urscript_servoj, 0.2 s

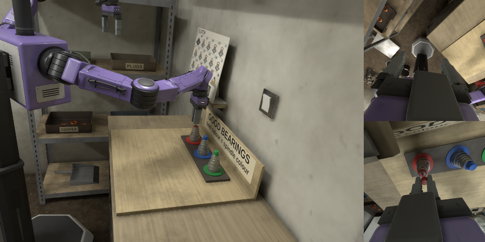R joints 65 66 121 73 -62 -116 78, 539 -506 998, -1 1 -100, -59 -81 0, 17. L joints 150 6 48 69 12 -115 78, 493 51 1316, 0 0 -100, 0 -100 0, 94. Torso joints 819. Base. Camera -412 -1122 1481, 74 54 -40, 62 -78 11
servoj([1.1301, 1.1525, 2.1118, 1.2715, -1.0899, -2.0278, 1.3665]) # right
rq_move(209) # right
servoj([2.6248, 0.1113, 0.8343, 1.2061, 0.2154, -2.0026, 1.3699]) # left
rq_move(0) # left
set_torso([0.819])
set_base([0.000, 0.000, 0.0000])

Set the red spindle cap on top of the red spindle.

servoj([1.1433, 1.1263, 2.1054, 1.2340, -1.1170, -2.0165, 1.3477]) # right
rq_move(234) # right
servoj([2.6266, 0.1120, 0.8347, 1.2083, 0.2168, -2.0030, 1.3712]) # left
set_base([0.000, 0.000, -0.0001])
